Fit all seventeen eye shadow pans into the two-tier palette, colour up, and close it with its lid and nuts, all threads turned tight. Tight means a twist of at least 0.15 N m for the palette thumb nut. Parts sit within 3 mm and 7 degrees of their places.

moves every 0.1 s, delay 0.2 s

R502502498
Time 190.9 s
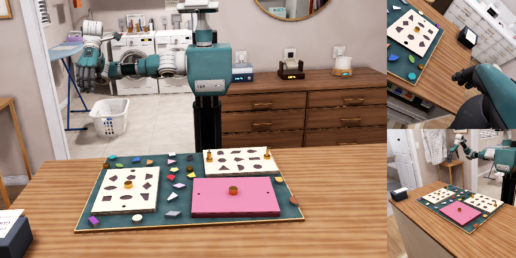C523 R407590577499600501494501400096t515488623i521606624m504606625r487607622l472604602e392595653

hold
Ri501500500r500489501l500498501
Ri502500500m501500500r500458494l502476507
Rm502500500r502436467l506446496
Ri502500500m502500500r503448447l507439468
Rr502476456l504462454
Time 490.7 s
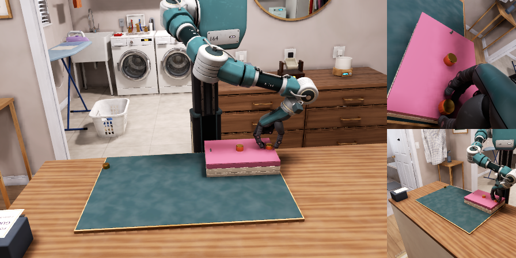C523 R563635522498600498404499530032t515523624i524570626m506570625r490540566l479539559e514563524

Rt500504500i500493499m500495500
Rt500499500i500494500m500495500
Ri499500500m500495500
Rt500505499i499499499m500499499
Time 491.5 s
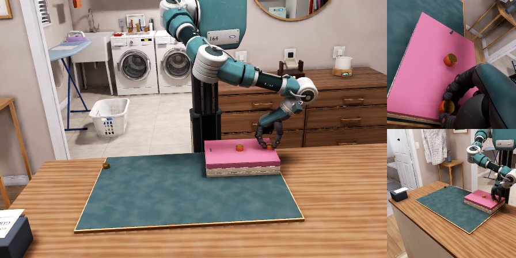C523 R563635522498600498405499530019t515527624i523561625m506561625r490540566l479539559e514563524

Rr500500497
Rl500500498
R499501501500506500500i499493498r500500497l500500498
R499501501500518500500
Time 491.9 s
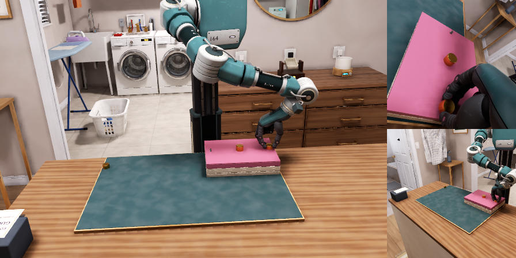C523 R563635522498600498404499530017t515529624i524560625m506561625r490540562l479540555e514563524

R499501501500533500500r500501497l500501498e491502498
R499501501500547500500e484500495
R499501501499556500500t502516495r500501498l500501498
R499501501500559500500i498493497e463508494
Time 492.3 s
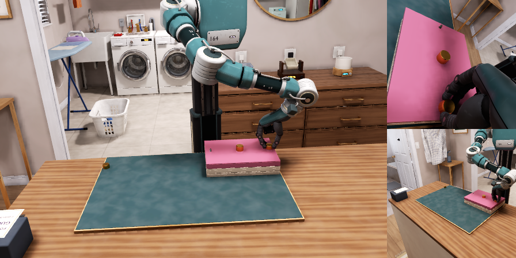C523 R563635522498600498415499552016t514529624i524560625m506560625r490540559l479540553e513564524

R499501501500559499500t503517495i498492497m500494497r499501499l500501499
R499500501500559499500t504519494i498491497m500493497
R499500501500559500500t504520494m500492496r499501499
R499500500500560500500r500501499
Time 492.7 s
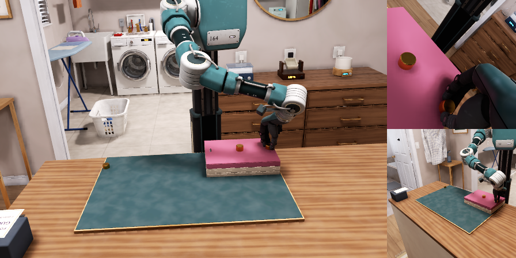C523 R563635522497600498480501598016t514530624i524560625m505560625r490541557l478541551e500567522

R498500500499559500500
R498500501499558499500
R499500501499555499500t505519494i497489496
R499500501499550499500e464498509
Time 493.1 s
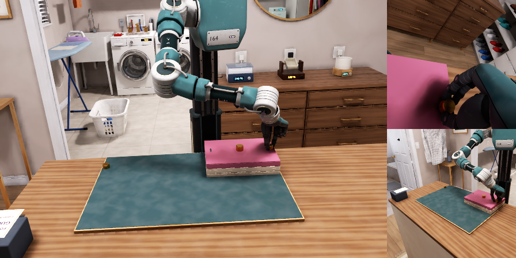C523 R563635523497600500561502579015t513531624i524560625m506561625r490542556l478542551e477574524

R500500502499546500500
R500500502499544500500
R500500502499545500500
R500500502499546500500
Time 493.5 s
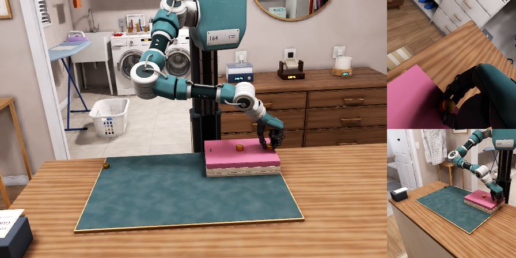C523 R563636523498600500598502518015t514531624i524561626m505562625r490543556l478542551e462575528

R500500502499551500500
R500500501499556500500
R500500501499560501500
R500500501499558501500
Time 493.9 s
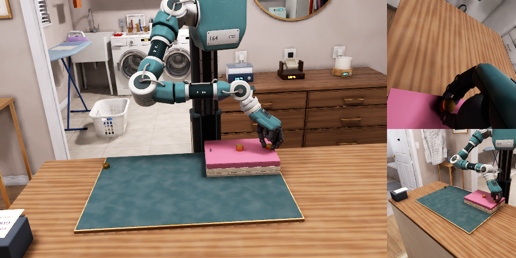C523 R564635524499600501588501453015t514531624i524561626m505562625r490543556l478542551e460587539

R499500501499545501500
R499500501499531501500
R499500501499522501500e523507507
R499500501500517501500t503515495i498489496m500492497
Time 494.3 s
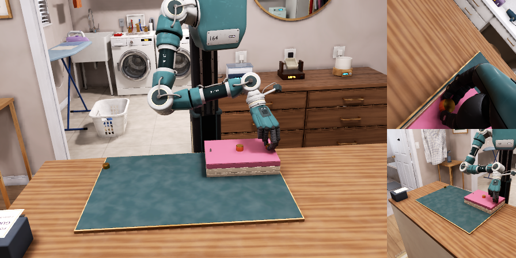C523 R564635524501600500531499405016t515531624i524561626m505561625r490543556l478542551e473601552

R499500501500510501500t503517494i498488495
hold
R499500501t502518494
Ri497488496m500492496
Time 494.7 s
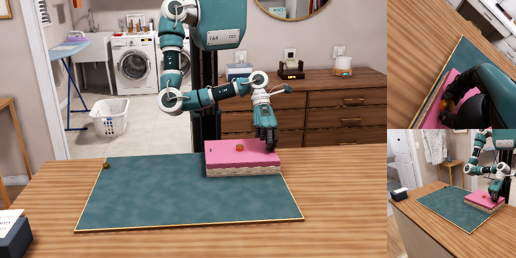C523 R564635523500600499506499400016t516530624i524561625m505561625r490543556l478542551e480604556

Rt501514496i498491497m500494497
Rt500505499i499497499m500498499
Rt500499500i501500500m500501500
Rt500499500i500501500m500501500
Rt500498500i500502500m500502500
Rt500498500i499502500m500502500
Rt500494500i500506500m500507500r500499501l500499501
Ri499508500m500507500r500497503l500500503
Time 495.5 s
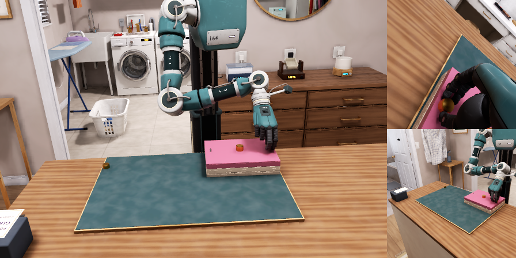C523 R564635524500600499506499400020t516528624i525564626m505563625r490543556l478542551e481604556

Rt499496500i499506500r500498506l500499504
Ri499502500m501503500l501497504
R500501500500498500500r500500503l501498505
R501500500500488500500r500500502
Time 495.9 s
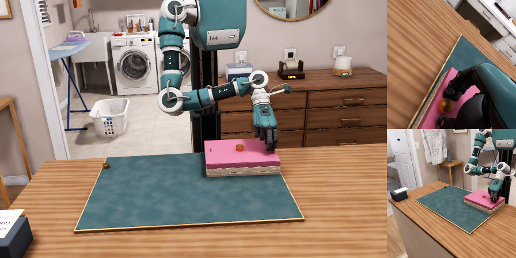C523 R564635524500600499506499400033t516523624i524571626m506570625r490540560l478541554e481604556

R501500500500474500500r500500502
R500501500500458500500r500500502l500500502e461480477
R499502501500447500500r500500502
R499501501500442499500r500500502
